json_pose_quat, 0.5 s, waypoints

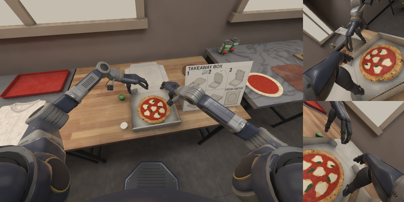R 546 -95 114, 27 13 -95, 82 49 30, 96, tips 15 -12 123, 21 102 125, 4 106 125, -13 107 122, -29 105 102. L 572 85 127, 7 -28 -96, -12 95 -29, 96, tips 15 12 123, 21 -104 125, 4 -106 125, -12 -106 121, -27 -102 103. Base. Head 0 54. Camera 107 0 648, 59 0 -81, 0 -100 0
{"right": {"position": [0.546, -0.095, 0.114], "rotation": [0.087, 0.489, 0.859, 0.123], "gripper": 0.096, "thumb": [0.015, -0.012, 0.123], "index": [0.021, 0.102, 0.125], "middle": [0.004, 0.106, 0.125], "ring": [-0.013, 0.107, 0.122], "little": [-0.029, 0.105, 0.102]}, "left": {"position": [0.572, 0.085, 0.127], "rotation": [0.026, -0.063, 0.987, -0.143], "gripper": 0.096, "thumb": [0.015, 0.012, 0.123], "index": [0.021, -0.104, 0.125], "middle": [0.004, -0.106, 0.125], "ring": [-0.012, -0.106, 0.121], "little": [-0.027, -0.102, 0.103]}, "base": [0.000, 0.000, 0.000], "head": [0.001, 0.941]}

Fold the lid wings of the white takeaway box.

{"right": {"position": [0.670, -0.101, 0.125], "rotation": [0.155, 0.649, 0.730, 0.148], "index": [0.021, 0.105, 0.124], "middle": [0.004, 0.107, 0.126]}, "left": {"position": [0.669, 0.100, 0.132], "rotation": [0.089, -0.333, 0.916, -0.208], "index": [0.021, -0.105, 0.124], "middle": [0.004, -0.107, 0.125], "little": [-0.028, -0.105, 0.102]}, "base": [0.000, -0.001, 0.000]}
